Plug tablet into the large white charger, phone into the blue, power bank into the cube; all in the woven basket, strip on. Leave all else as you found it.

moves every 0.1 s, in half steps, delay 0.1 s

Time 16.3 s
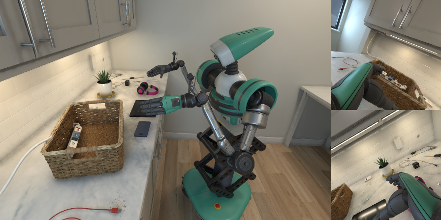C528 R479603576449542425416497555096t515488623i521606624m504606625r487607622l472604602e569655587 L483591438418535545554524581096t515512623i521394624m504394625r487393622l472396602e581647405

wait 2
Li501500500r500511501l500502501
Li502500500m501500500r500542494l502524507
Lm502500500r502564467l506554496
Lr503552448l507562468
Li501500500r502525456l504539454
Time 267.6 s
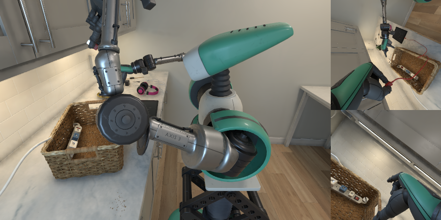C528 R431582467443582490420442485069t515490624i515604624m506544574r490540566l479539560e548557524 L447521388442581488497484401000t516463624i516447626m507455563r490457556l478458551e476548331

Re514426469
Re513426465
Re509434463
R499498498e506440462
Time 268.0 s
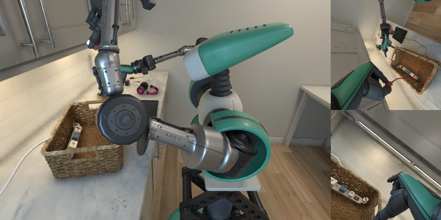C528 R431582467443582490420442485069t515490624i515604624m506544574r490540566l479539560e551542517 L447521388442581489497484401000t516463624i516447626m507455563r490457556l478458551e476548331

Re503448463
Re502454466
R496502495494500496500t500508501i500495501e495464471 L495508503507496501500
R489506485480500490500t500514501i500489501e481474478 L481524507518488505500e495528465
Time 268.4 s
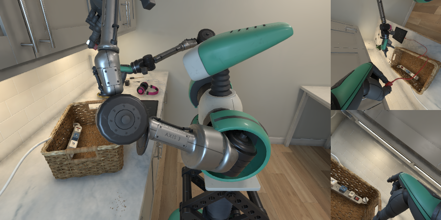C528 R430582467444582489419443486067t515491624i515603625m506544574r490540566l479539560e551533510 L447521388442581489498486401000t516463624i516447626m507455563r490457556l478458551e476549330

R481508478470500483500t500514501i500488501e471480480 L469536510526482508500e497538446
R477506475467500480500t500510500i500488500 L466540512530480508500e497548446
R477510475467500480500t500510500i500489500 L467542511530480508500e495554456
R478508477469500481500t500511500i500489500 L470540512530482508500i505523489
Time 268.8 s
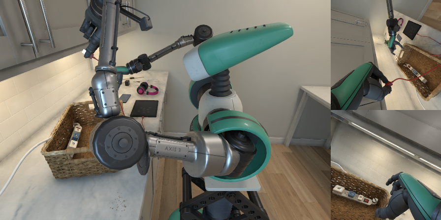C528 R426584461455584470412452498043t515507625i515587626m506544574r490540566l479539560e544528506 L440530390439579497513506401000t515463624i516447626m507455563r490457556l478458551e475559320

R481508478469500481500t500511500i500489500 L471538513531482510500
R481508478467500482500t500509500i500489500 L471538513531480510500
R480510476467502480500t500508500i500495500 L470540512530480508500
R478512477467502480500t500501500i500496500 L468540513530482508500
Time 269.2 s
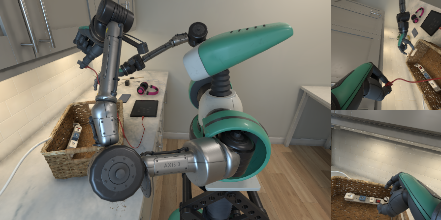C528 R423586457465581453407464507027t515518625i515575626m506544574r490540566l479539560e539526502 L434537393434575504524526407000t515463624i516447626m507455563r490457556l478458551e474568316

R478512477469500481500t500503500i500498500 L468540513530482508500
R481512478467500482500t501508498i501488498m500500499r500501499l500500499e462506494 L468540513530480508500
R481510478467500482500t500502500i500499500m499500500r500501500l501500500e463514502 L471540513528480509500
R481510478467500482500m500500501l501500500e462518504 L472540515528480509500
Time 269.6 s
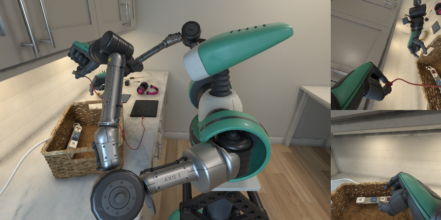C528 R418588450477570433403483515016t516524624i516567625m506544574r490540565l479539559e528526498 L426546396428568510536549421000t515463624i516447626m507455563r490457556l478458551e475582311

R481512478469502481500m500500501e464520503 L469540514528480509500
R480512476468502479500e464524508 L468540513530480508500
R480512476467500480500e463526506 L469540514530480508500
R480512476467500482500e463528506 L469538514528480509500
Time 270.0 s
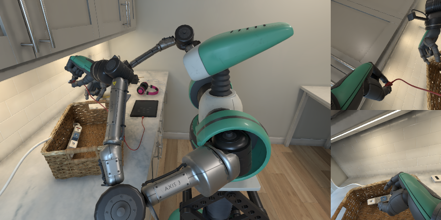C528 R415590446485558420402499518021t515521625i515572626m506544575r490541566l479539560e522529499 L420554399423563513542565437000t515463624i516447626m507455563r490457556l478458551e476590311

R481514478467500482500e464532508 L469540514528480509500
R481512478467500482500e466532507 L471540513531480510500
R480512476467502482500e466530503 L469540514531480510500
R482512475468502479500e467530500 L469538514528480509500
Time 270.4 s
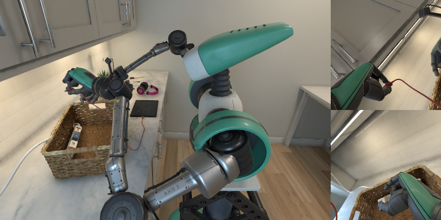C528 R410592440492536407403518516021t515521625i515572626m506544575r490541566l479539560e512537500 L412563403417553514545581462000t515463624i516447626m507455563r490457556l478458551e477605317

R482514475468500479500e466530498 L468538513528480509500
R481514474467500482500e464530494 L469540514529480511500
R482510471467502482500e466530494 L469540514529478511500
R480510467467502480500 L469540514530478508500
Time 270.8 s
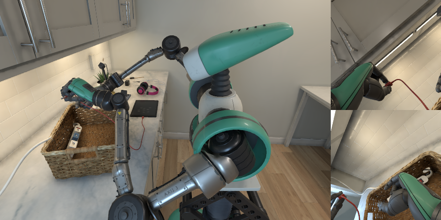C528 R407594434495514401407535510021t515521625i515572626m506544575r490541566l479539560e505543498 L405572405411545512543589487000t515463624i516447626m507455563r490457556l478458551e479616326

R476494454473500484500 L469538514530480508500t504477491
R471472432482500489500e468518478 L467538515528480509500
R475464437e478514486 L476530511521484508500
R487480468497502499500 L491514504511492504500
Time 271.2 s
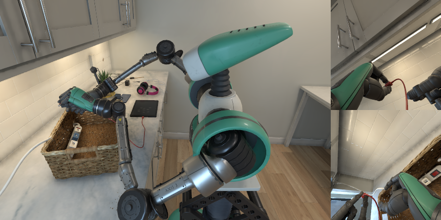C528 R401590422495500400410544504021t515521625i515572626m506544575r490541566l479539560e499547495 L399579408408538508539592511000t516463624i516447626m507455563r490457556l478458551e481623336

R499492494
Rt500500499
R501498502500500500500 L500500500
hold
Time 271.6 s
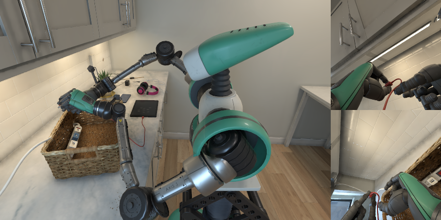C528 R401589421494499400410544505021t515521624i515572626m506544575r490541566l479539560e499548495 L399580408408537507538592512000t516463624i516447626m507455563r490457556l478458551e482623337

hold
Rt501501500
R502496499
R502486499499506498500
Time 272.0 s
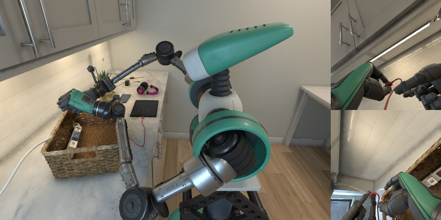C528 R400589421495500400410544505021t515522624i515572626m506544575r490541566l479539560e499547495 L399580408408537507538592512000t516463624i516447626m507455563r490457556l478458551e482623336

R500474500501514497500
R497470497499512498500
R495474494498506501500
R495486494 Lt502477491i505524489
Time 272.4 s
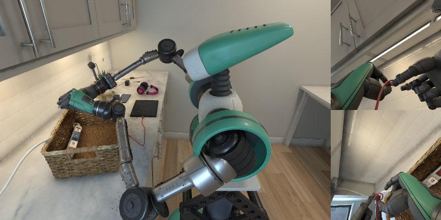C528 R400585421488499401411545511021t515522624i515572626m506544575r490541566l479539560e501545496 L399580408408537507538592512000t516463624i516447626m507455563r490457556l478458551e482623337

Rt501500501
hold
hold
hold
hold
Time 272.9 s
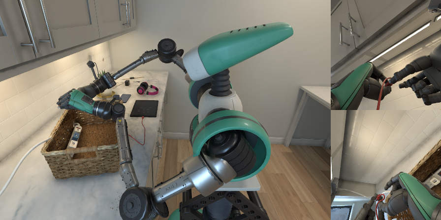C528 R399583420487499401411545511021t515522625i515572626m506544575r490541566l479539560e501545495 L399580408408537507538592512000t515463624i516447626m507455563r490457556l478458551e482623337

L500502491
L501504482
L502506475
L502504475
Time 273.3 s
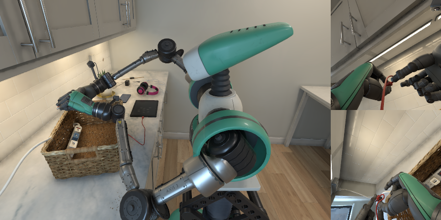C528 R399583420487499401411545511021t515521625i515572626m506544575r490541566l479539560e501545495 L399580406408537507538592512000t515463624i516447626m507455563r490457556l478458551e482623335

Rt501500499 L500502485
hold
L500500500
hold
hold
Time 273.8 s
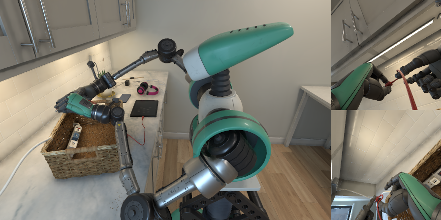C528 R399583420487499401411545511021t515521624i515572626m506544575r490541566l479539560e501545495 L399581403408537507538592512000t515463624i516447626m507455563r490457556l478458551e483624332

R508500540e517488508
R517502580503502501500t501501500e533478518
R528500599510508502500
R538496597515514504500
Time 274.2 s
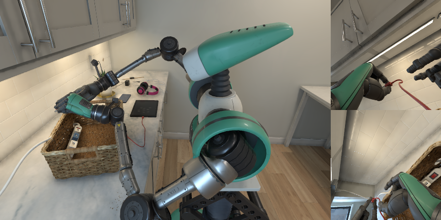C528 R402584433485502401411544515021t516522624i515572626m506544575r490541566l479539560e507541499 L398581403408537507538592512000t514463624i516447626m507455563r490457556l478458551e483624332

R547496593520518504500t499500501
R554494587521520503500
R555492585524522504500t499500500
R555492585526524503500e589466512
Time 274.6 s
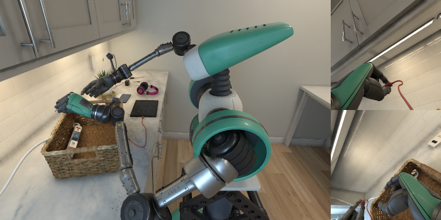C528 R412583453470515406414538534021t515522625i515572626m506544575r490541566l479539560e525536507 L399581403408537507538592512000t514463624i516447626m507455563r490457556l478458551e483624332

R556494587526524503500e587466502 Lt505476490
R556494587526524503500e586468495
R555494585527524505500e583476494
R555494585527524505500e583484494
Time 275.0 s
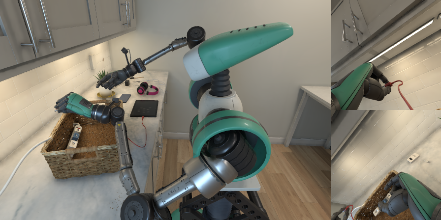C528 R423582471454530417420527554021t515522624i515572626m506544575r490541566l479539560e543530507 L399581403408537508538592512000t514463624i516447626m507455563r490457556l478458551e483624332

R555494585526524503500
R555494585526524503500
R555494585526524503500
R555494585526524503500
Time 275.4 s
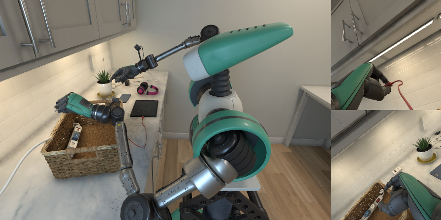C528 R433582487441541430429515569021t515522624i515572626m506544575r490541566l479539560e556529506 L399581403408537508538592512000t514463624i516447626m507455563r490457556l478458551e483624332

R556494587526524503500e575522500
R550496580524522504500e571532505
R533498551514514502500e544524504
Re515508500
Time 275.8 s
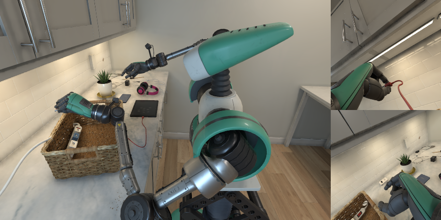C528 R443581504430549448441501581021t515522624i515572626m506544575r490541566l479539560e572534507 L399581403408537508538592512000t514463624i516447626m507455563r490457556l478458551e483624332

R499500503502502499500
hold
hold
R503498501
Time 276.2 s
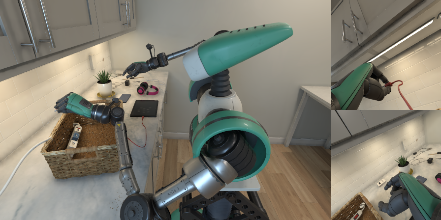C528 R444581505430550450442500581021t515522624i515572626m506544575r490541566l479539560e574535507 L398581403408537507538592512000t514463624i516447626m507455563r490457556l478458551e483624332

hold
hold
R497498503498502501500 Lt506476490
R496498511495502503500
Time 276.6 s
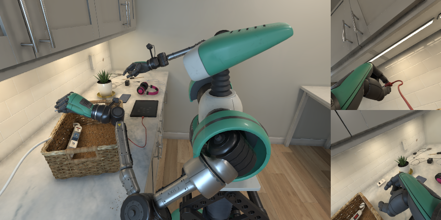C528 R444581505429550450442500582021t515522624i515572626m506544575r490541566l479539560e574535507 L399581403408537507538592512000t514463624i516447626m507455563r490457556l478458551e483624332

R494498520489504505500e503528521
R490498527484506508500e504544531
R486500531479506507500e500554538
R481506531476506509500e495562542
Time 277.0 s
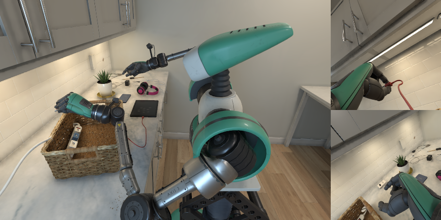C528 R441581510425541447445507583021t515522624i515572626m506544575r490541566l479539560e574543513 L399581403408537507538592512000t514463624i516447626m507455563r490457556l478458551e483624332

R474514525473504508500e488574545
R466520518469502505500e477584546
R457526507467498504500e465588543
R447530490467494504500e452590540
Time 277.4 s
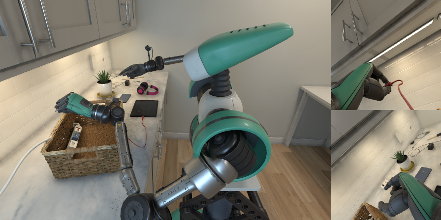C528 R436584514423527442446520582021t515522624i515572626m506544575r490541566l479539560e571555520 L399581403408537507538592512000t514463624i516447626m507455563r490457556l478458551e483624332

R437534470466488503500e438586533
R429532447467484500500e426582526
R423528425471478498500e410574515
R420518403475474498500e401566506
